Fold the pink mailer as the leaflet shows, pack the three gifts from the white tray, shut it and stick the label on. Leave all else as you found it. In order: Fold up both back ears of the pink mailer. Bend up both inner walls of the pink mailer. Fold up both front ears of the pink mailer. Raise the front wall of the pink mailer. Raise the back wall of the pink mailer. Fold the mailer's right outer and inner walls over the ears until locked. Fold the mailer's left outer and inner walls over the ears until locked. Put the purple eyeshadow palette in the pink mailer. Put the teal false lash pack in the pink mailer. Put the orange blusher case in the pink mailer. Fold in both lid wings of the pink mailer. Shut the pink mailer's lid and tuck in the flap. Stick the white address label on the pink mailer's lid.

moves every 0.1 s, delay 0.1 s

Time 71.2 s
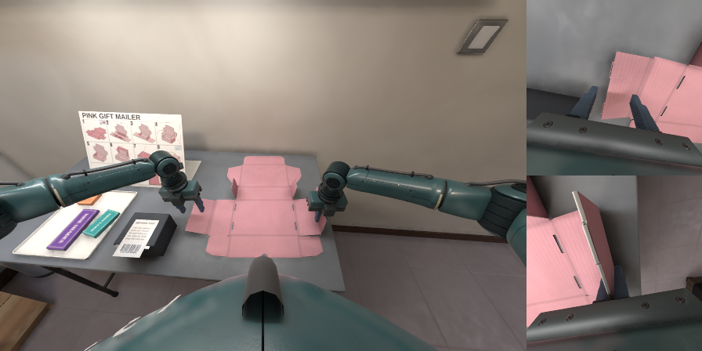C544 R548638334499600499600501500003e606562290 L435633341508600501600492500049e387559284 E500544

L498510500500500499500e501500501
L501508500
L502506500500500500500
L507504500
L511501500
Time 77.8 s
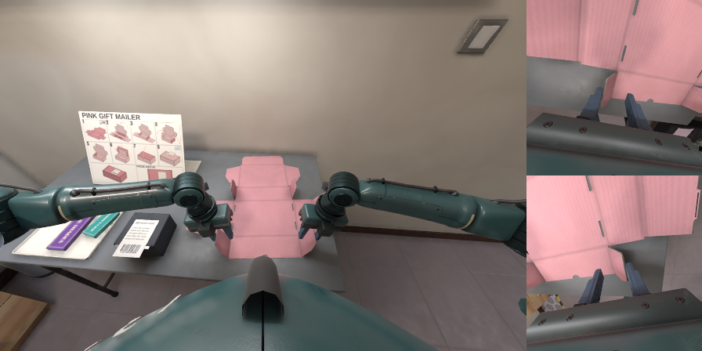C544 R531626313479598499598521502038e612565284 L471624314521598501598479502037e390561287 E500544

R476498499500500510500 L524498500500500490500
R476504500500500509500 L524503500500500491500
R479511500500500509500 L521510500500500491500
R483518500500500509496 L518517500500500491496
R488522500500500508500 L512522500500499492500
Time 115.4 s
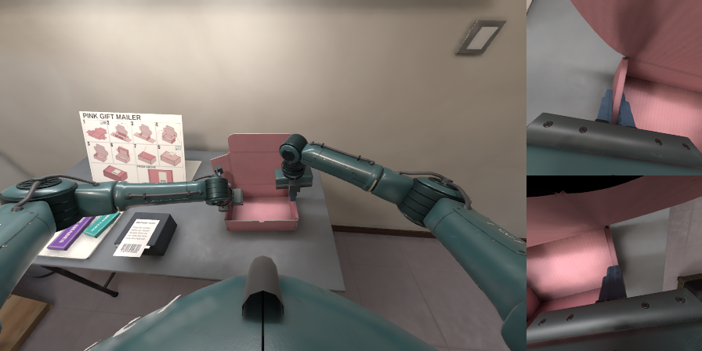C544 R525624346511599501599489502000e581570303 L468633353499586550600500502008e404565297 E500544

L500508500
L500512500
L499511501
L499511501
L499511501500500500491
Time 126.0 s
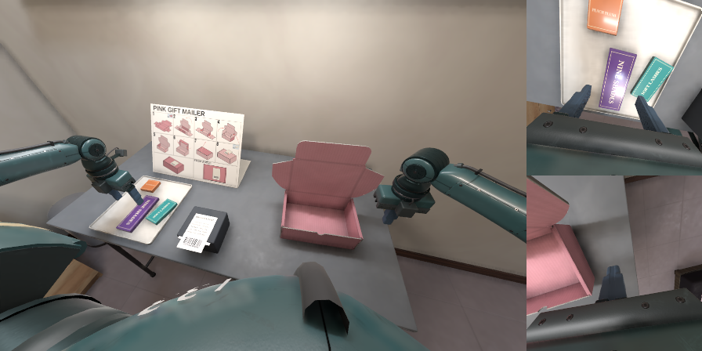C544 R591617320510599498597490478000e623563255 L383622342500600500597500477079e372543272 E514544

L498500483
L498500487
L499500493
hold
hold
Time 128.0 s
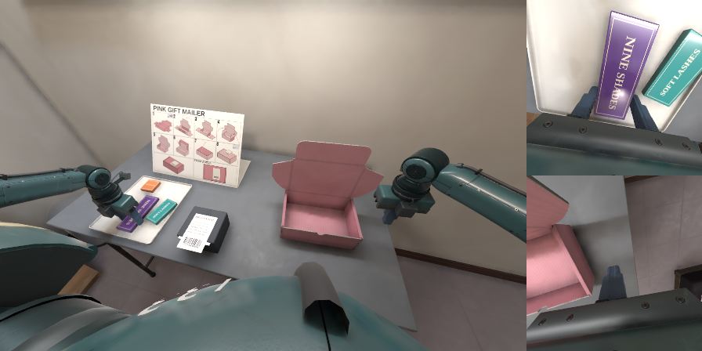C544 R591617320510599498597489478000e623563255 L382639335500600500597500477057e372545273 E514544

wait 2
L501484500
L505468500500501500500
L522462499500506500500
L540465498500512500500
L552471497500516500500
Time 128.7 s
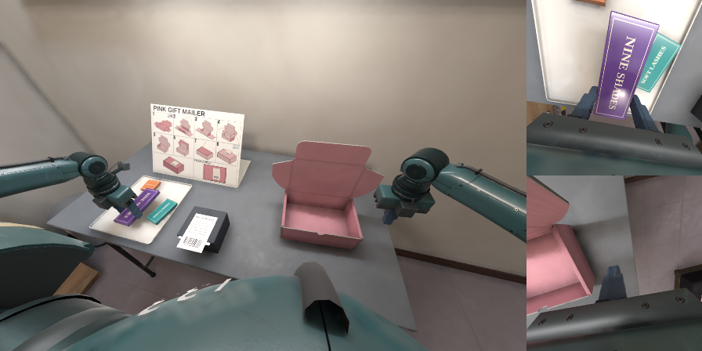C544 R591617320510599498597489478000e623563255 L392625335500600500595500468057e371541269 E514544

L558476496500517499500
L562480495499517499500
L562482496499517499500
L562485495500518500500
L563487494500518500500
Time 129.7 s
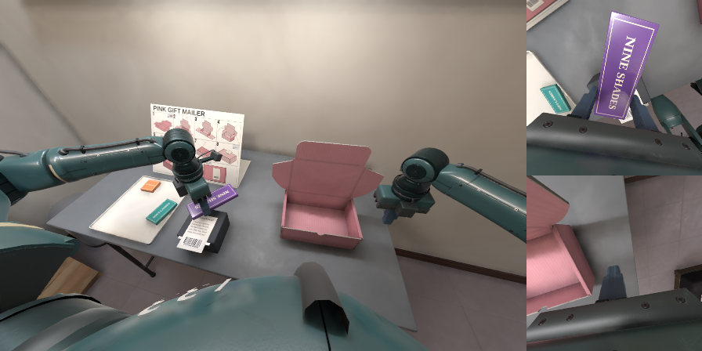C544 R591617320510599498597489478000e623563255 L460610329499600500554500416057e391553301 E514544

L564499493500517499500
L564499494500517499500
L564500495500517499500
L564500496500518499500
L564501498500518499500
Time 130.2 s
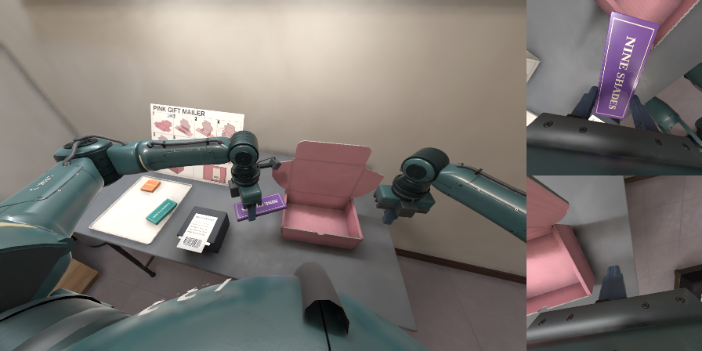C544 R591617320510599498597489478000e623563255 L496610326499600500524500403057e422558319 E514544

L564502502500517499500
L563504507501517499500e562498508
L559506512501516499500e558496503
L554507515500515499500
L542509513500512499500
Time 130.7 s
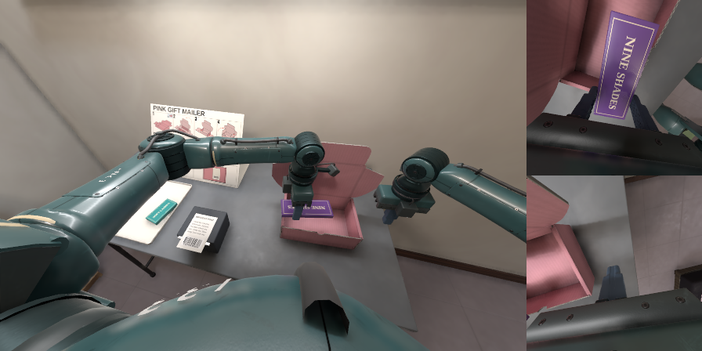C544 R591617320510599498597489478000e623563255 L529612331499600499492499400057e455558322 E514544

L529511510501509499500
L515512507501505499500
L507512504
L502508501
hold
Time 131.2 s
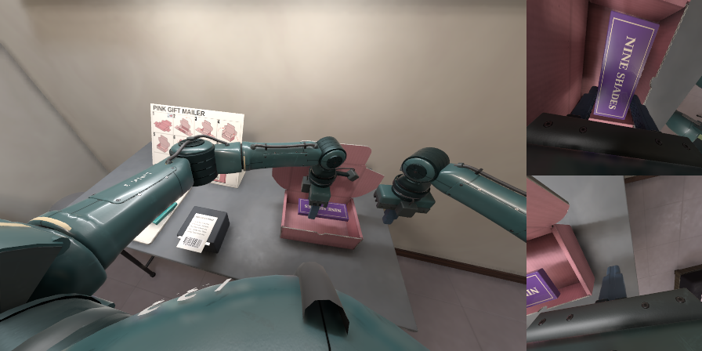C544 R591617320510599498597489478000e623563255 L538618334499600500484500401057e465560320 E514544

hold
hold
hold
L497514501500500499500
L495528502
L496535501
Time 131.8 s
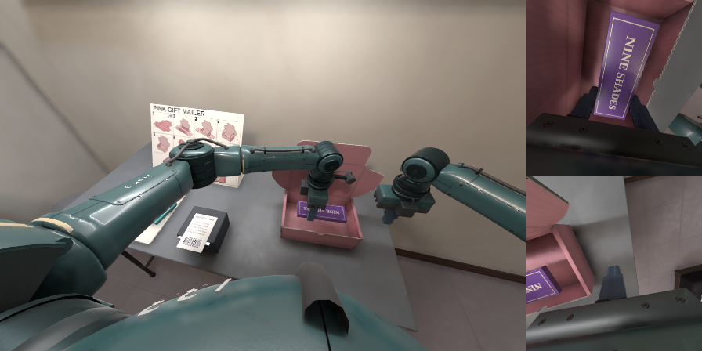C544 R591617320510599498597489478000e623563255 L536624334500600500484500401057e463563319 E514544

L500535500
L501529499
L500521500
L500514500
L500509500500500500513e502500499
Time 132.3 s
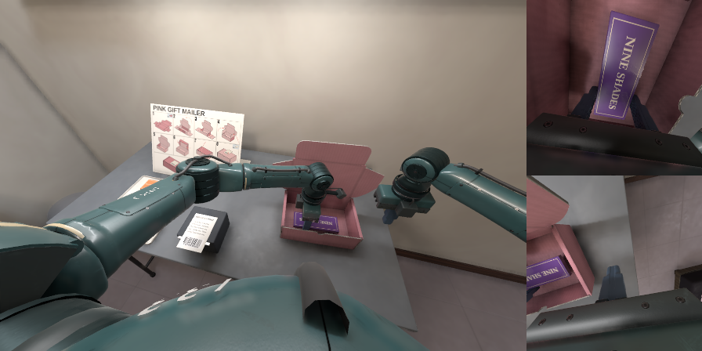C544 R591617320510599498597489478000e623563255 L536638334500600500484500401057e465570316 E514544

L500505499
hold
hold
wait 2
L500483501
L499465501
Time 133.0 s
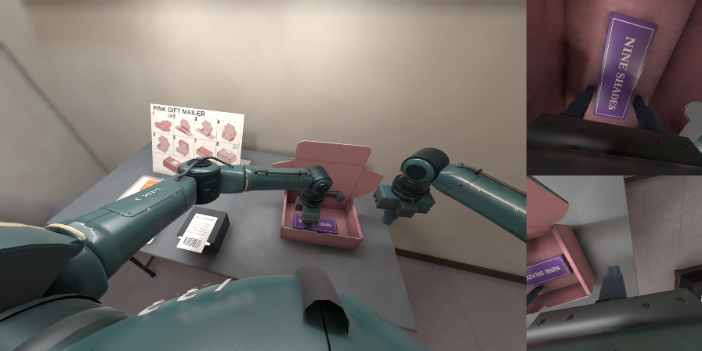C544 R591617320510599498597489478000e623563255 L536639334500600500484500401070e465569317 E514544

L498450500500499500500
L492445497500496500494
L473453492500490500500
L452469489499485500500e450487510
L440483494499483500500
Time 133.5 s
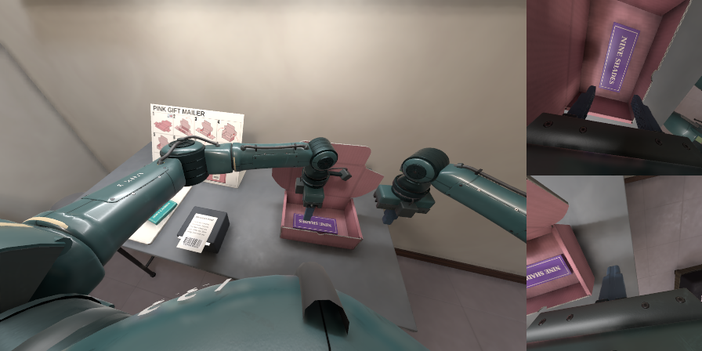C544 R591617320510599498597490478000e622563255 L528614332501600501494501400064e450559323 E514544

L435492500499482501500
L434497505499482501500
L433498508499482501500
L433499509499482501500
L433500510499482501500
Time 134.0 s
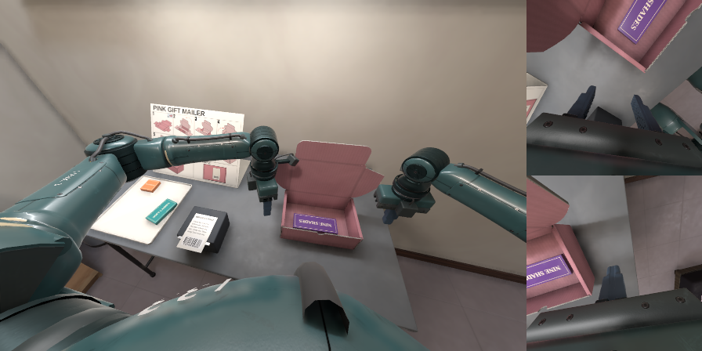C544 R591617320510599498597490478000e623563255 L493609333501600500528500404064e416557317 E514544

L434500510500482501500e447489473
L434499510500482501500
L434499510500483500500
L435500510500483500500
L435501511500482501500
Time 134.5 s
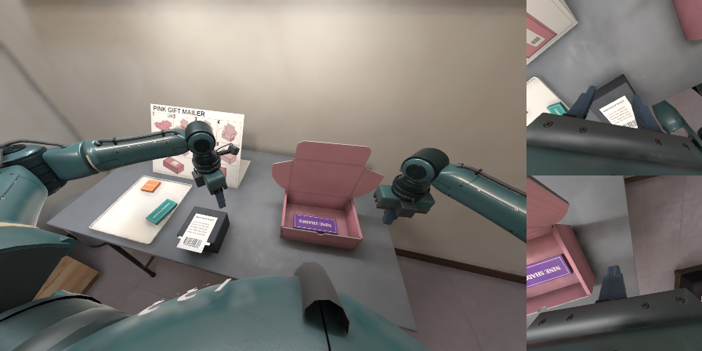C544 R591617320510599498597490478000e623563255 L456609338501600501558500419064e389552299 E514544

L435502511499482501500
L435503511499483500500
L435505512500483501500
L438507512501483501500
L443510510500484501500
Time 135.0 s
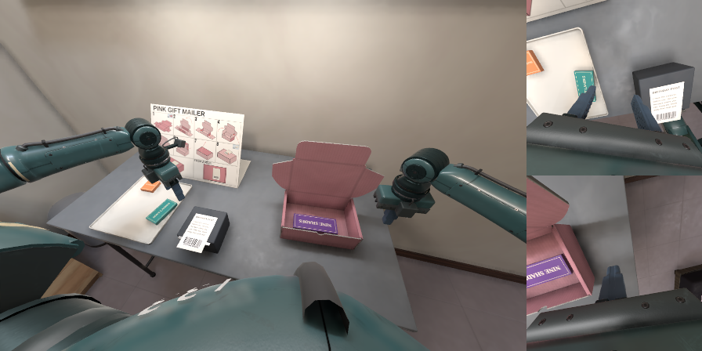C544 R591617320510599498597490478000e623563255 L420611344500600500582500442064e377547282 E514544

L458515507500488501500
L474519505500492500500
L488518502
L496515500
L499508500
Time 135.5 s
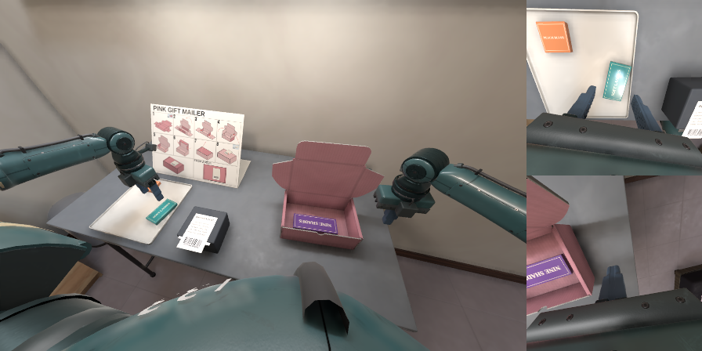C544 R591617320510599498597490478000e623563255 L404619347501600500590499457064e376547280 E514544

hold
hold
L501500500
hold
L501508499500500500504
L501523496
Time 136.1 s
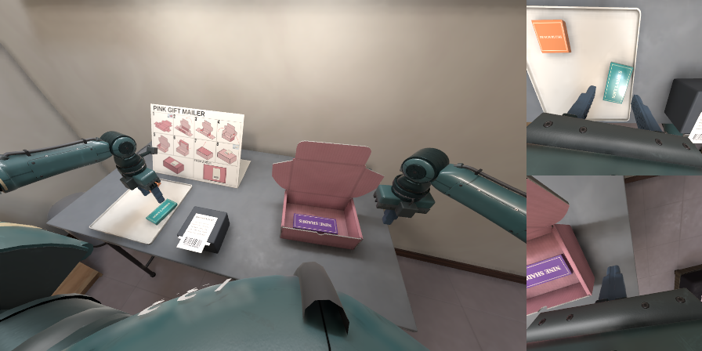C544 R591617320510599498597490478000e622563255 L404622347500600500590500456066e376548280 E514544

L501532495500501500500
L501532496e504506507
L500527498
L500519499
L500512499500500500492
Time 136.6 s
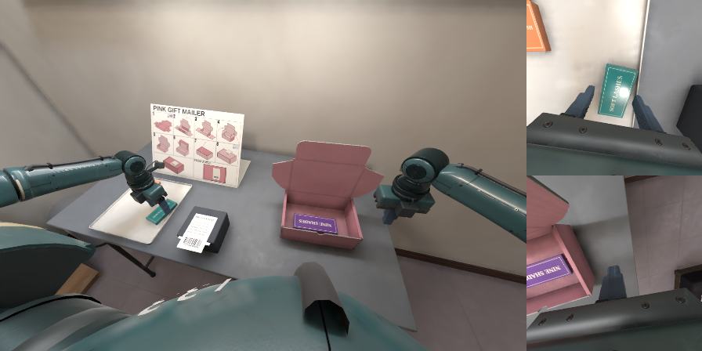C544 R591617320510599498597490478000e623563255 L404637345500600500590500456068e377551283 E514544

L503505499
hold
hold
L501502499500500501481
hold
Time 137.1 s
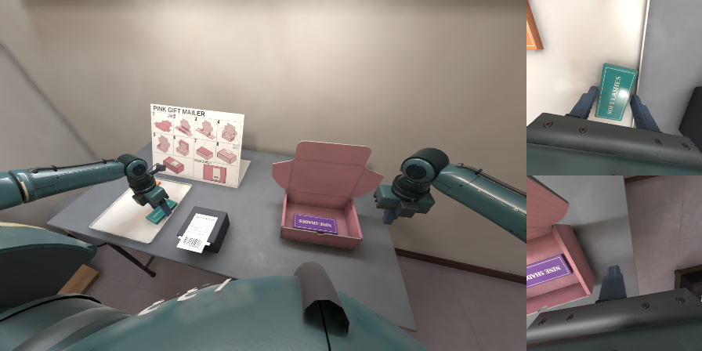C544 R591617320510599498597490478000e622563255 L405638345500600500590500456053e378551283 E514544

hold
hold
hold
hold
L500486500
L505469499500501501500
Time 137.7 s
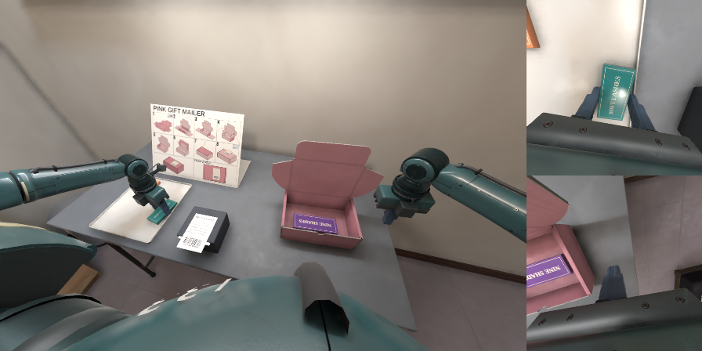C544 R591617320510599498597489478000e623563255 L405636345500600500590500456049e377550282 E514544

L525461497500507500500
L544462495500513500500
L555466494500515500500
L560471493499515499500
L562476492499516499500e517504527
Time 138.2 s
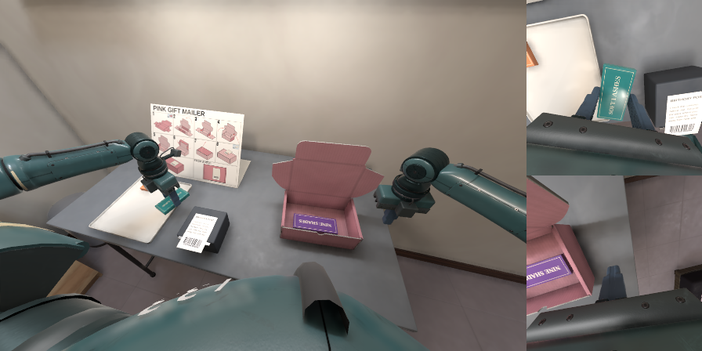C544 R591617320510599498597489478000e623563255 L428616342500600500578500437049e379549287 E514544

L563478492500516500500e523505532
L564481491500516500500e529506535
L565485490500516499500e534507536
L565491489500516499500e540508536
L565495489500516500500e545508535
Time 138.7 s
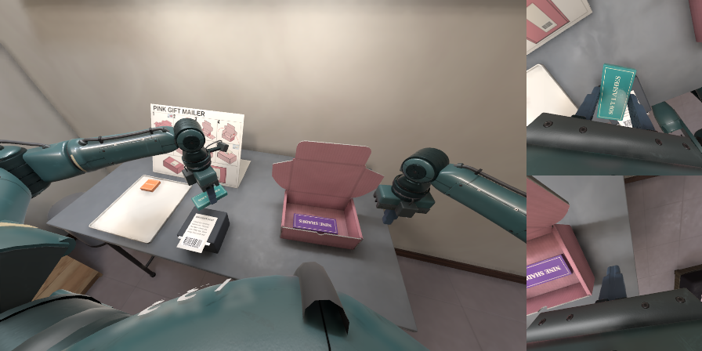C544 R591617320510599498597489478000e623563255 L464607337500600501555501416049e396553306 E514544

L566498489500516500500e550508533
L566501489500516499500e554507529
L566503488500515499500
L566503488500516499500
L566503489500516499500
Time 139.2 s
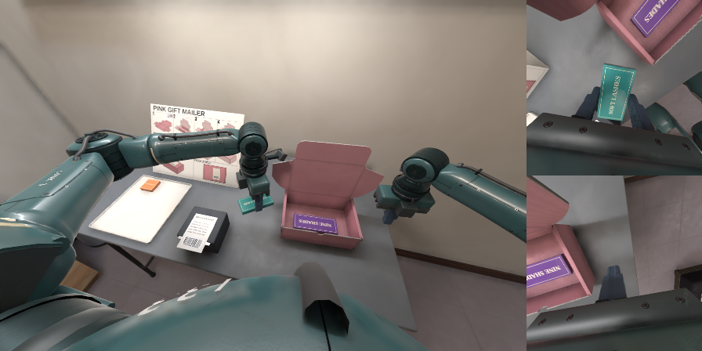C544 R591617320510599498597489478000e623563255 L501608331500600500527500404049e427557321 E514544

L566504490500516499500
L567505492500516499500
L566506494500515499500
L564507500501515499500e564496492
L559509506501515499500
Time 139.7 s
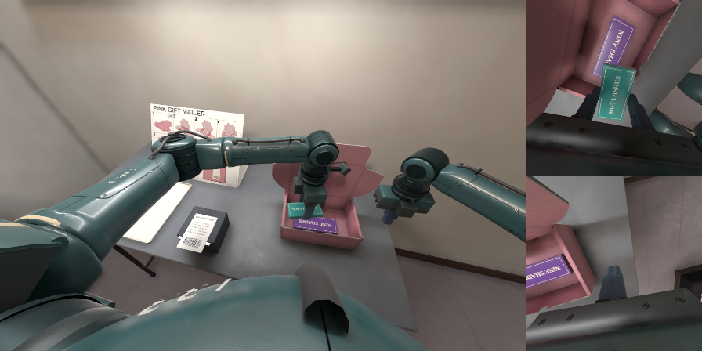C544 R591617320510599498597489478000e623563255 L537611328500600500498500400049e463558321 E514544

L546512509501512499500
L531514509501508499500
L517514507501504499500
L508513505
L502508503
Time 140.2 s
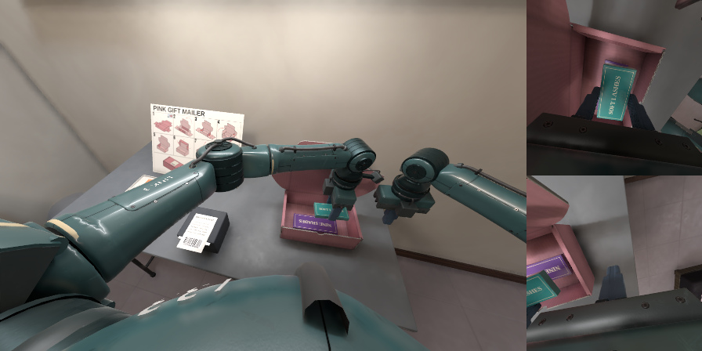C544 R591617320510599498597489478000e623563255 L553618331500600500484500401049e480559314 E514544

L500503501
L499501501500500500500
hold
hold
L495510501
L491521501499501500500
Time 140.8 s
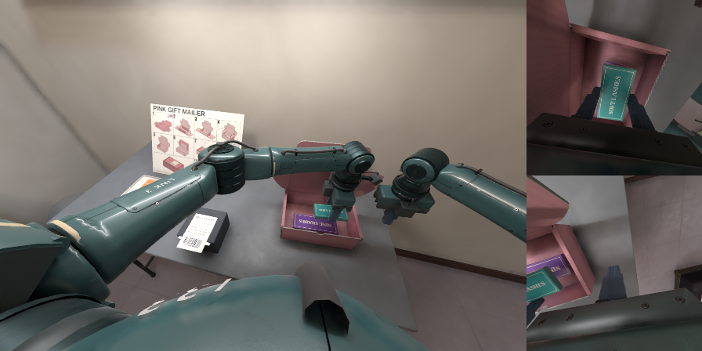C544 R591617320510599498597490478000e623563255 L553619331500600500484500401049e479560314 E514544

L493527500
L497528500
L500523500
L501516500
L500512499
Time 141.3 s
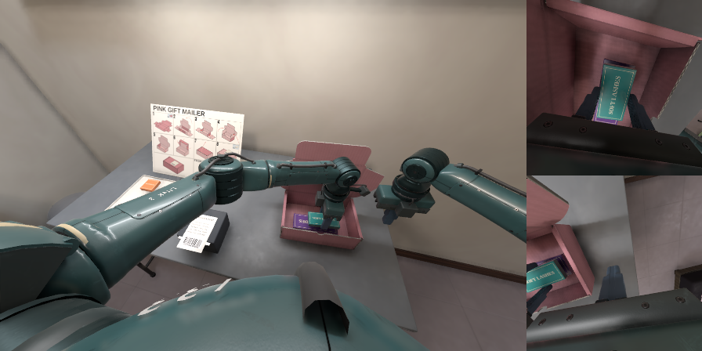C544 R591617320510599498597489478000e623563255 L550632332500600499483499401049e479566312 E514544

L500508500500500500513
L500504500
hold
hold
hold
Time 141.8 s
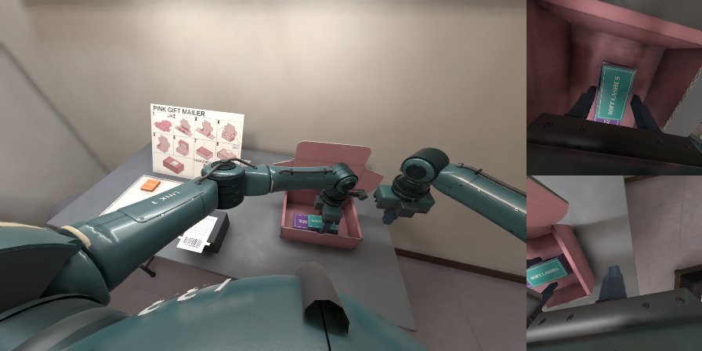C544 R591617320510599498597489478000e623563255 L550635332500600499483499401062e479568312 E514544

hold
L500484500e497491505
L499466500500499500513e493482510
L492453498501497500500e485477515
L482450496501494500500
L463462495501489500500
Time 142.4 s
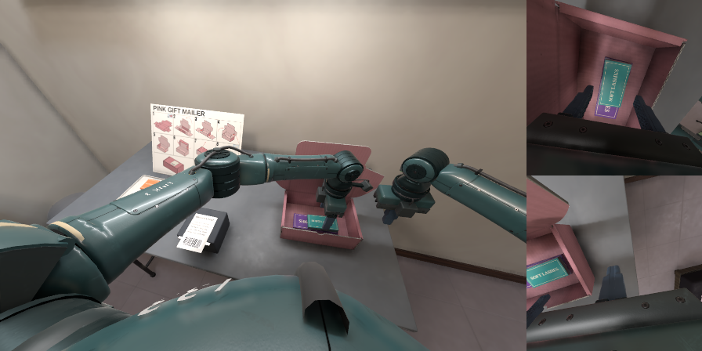C544 R591617320510599498597490478000e622563255 L548620331500600501486501401075e472559318 E514544

L445478495501485500500
L437490502501484499500
L436495510501484499500e436498506
L436498515501484500500e437497500
L436500518501484500500e439498494
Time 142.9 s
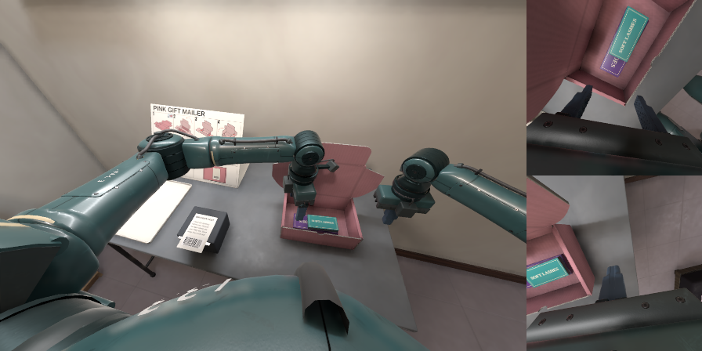C544 R591617320510599498597490478000e623563255 L517610332502600504514504401075e439557323 E514544

L436501519501484500500e441498489
L438500519501484499500e445496485
L438500520502484499500e447494481
L438500520502485499500
L438500520501485499500
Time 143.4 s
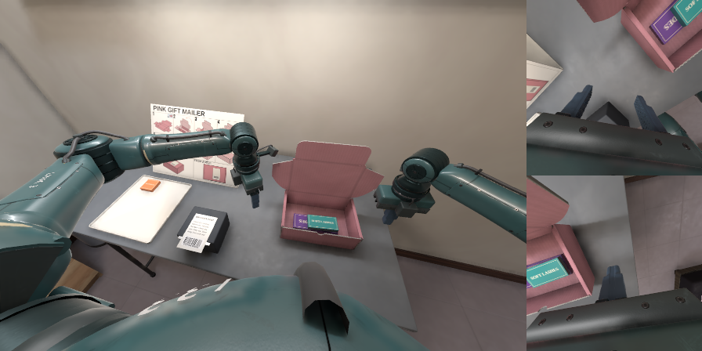C544 R591617320510599498597490478000e623563255 L482610342502600508543507410075e407555313 E514544

L438501521501484499500
L439502521502484499500
L438502522502484498500
L438503522502485498500
L439503522502485498500
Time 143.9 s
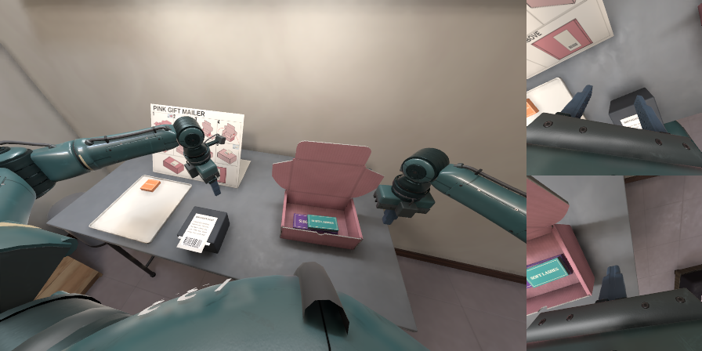C544 R591617320510599498597490478000e623563255 L448610354503599512569507427075e388552298 E514544

L439503522502484498500e483491481
L439503523502484498500e486491483
L439503523502485498500
L439503522501485497500
L439503522502484497500
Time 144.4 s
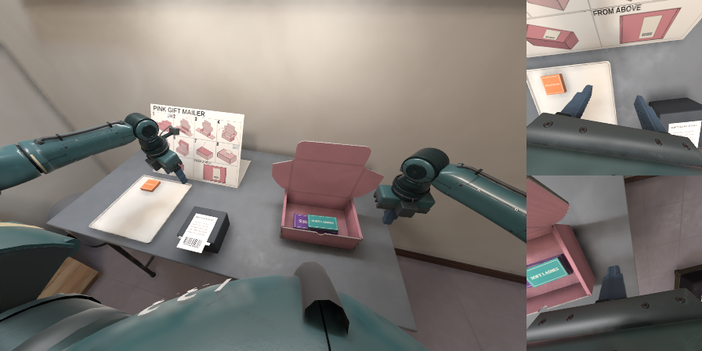C544 R591617320510599498597490478000e623563255 L414612366504599516587505451075e381549289 E514544

L440504522502484498500
L442504522502485498500
L448505520502487498500
L462511514501490498500
L477517509501494499500
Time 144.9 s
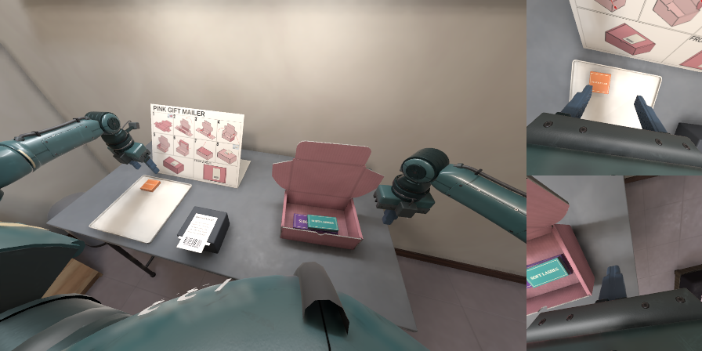C544 R591617320510599498597489478000e623563255 L383614377505598520597500476075e384551292 E514544

L490518505501497500500
L496514502
L499508500
hold
hold
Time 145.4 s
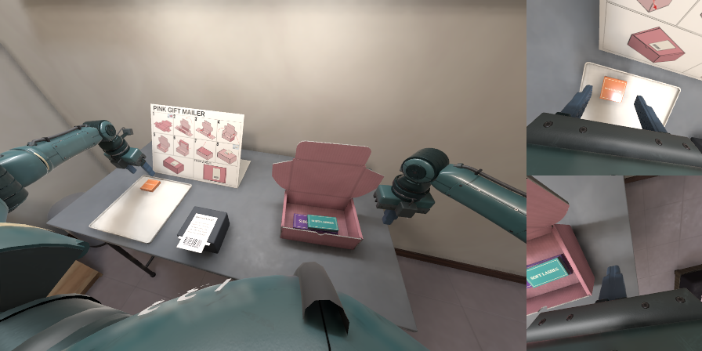C544 R591617320510599498597489478000e623563255 L378621379505598521598500480075e385554294 E514544

hold
L501515498499501500503
L501530496e505507504
L501534497500501500500
L500529498
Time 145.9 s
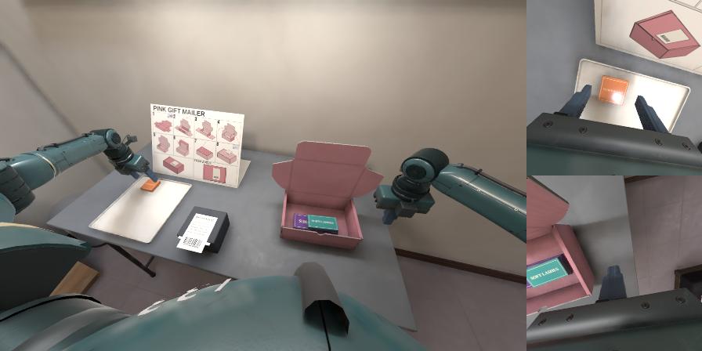C544 R591617320510599498597489478000e623563255 L379631378505598520598500479078e387557295 E514544

L500523498
L500516499
L500508500500500501500
hold
hold
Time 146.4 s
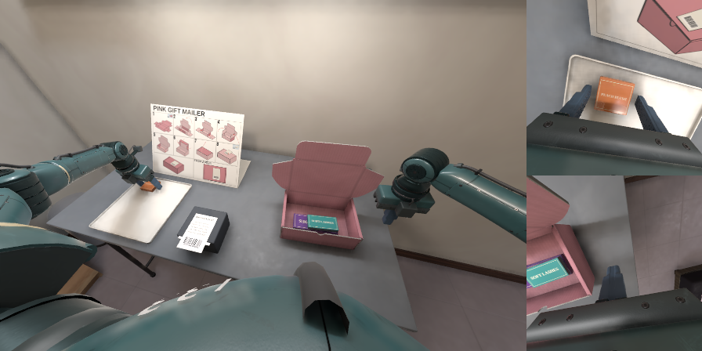C544 R591617320510599498597490478000e623563255 L379639377504598520598500479078e389560297 E514544

L499500500500500500467
hold
hold
hold
hold
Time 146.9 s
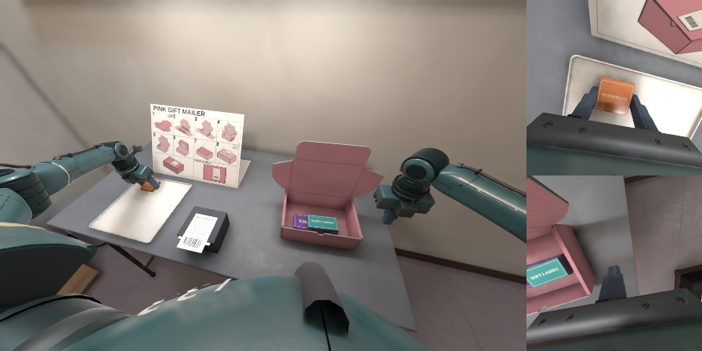C544 R591617320510599498597489478000e623563255 L378639377504598520598500479055e389560297 E514544

hold
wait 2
L500489500
L501478499
L507470496
L513469493
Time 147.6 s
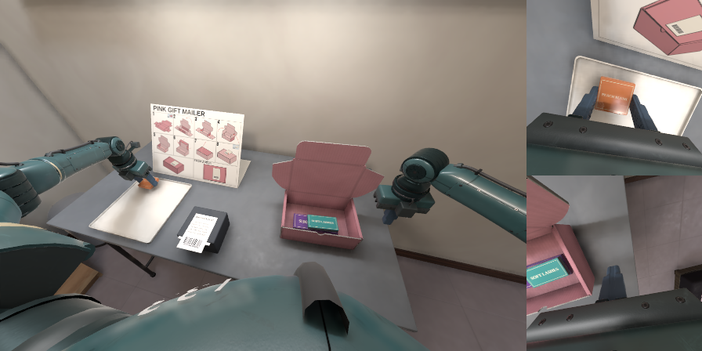C544 R591617320510599498597489478000e623563255 L380631376504598520598501479055e386556294 E514544

L517476490
L517486489
L511494493
hold
L500500500
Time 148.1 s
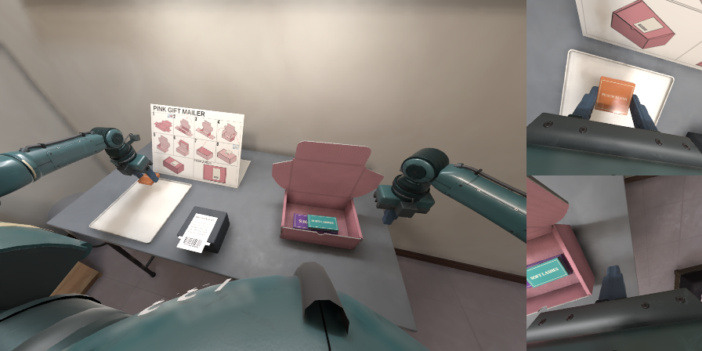C544 R591617320510599498597490478000e623563255 L386624372504598520598501479055e381552289 E514544

hold
hold
B499496501
B498489503
B498482506
B497476508
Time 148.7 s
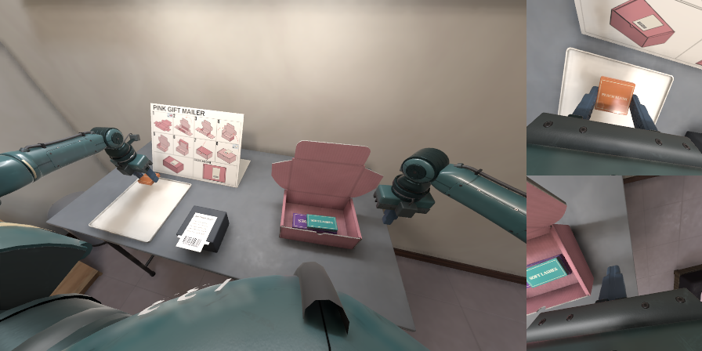C544 R591617320510599498597489478000e624563255 L386624372504598520598500479055e382552288 E514544

B496471509
B496468510
B496468510
B496469510
L500500500 B496473509
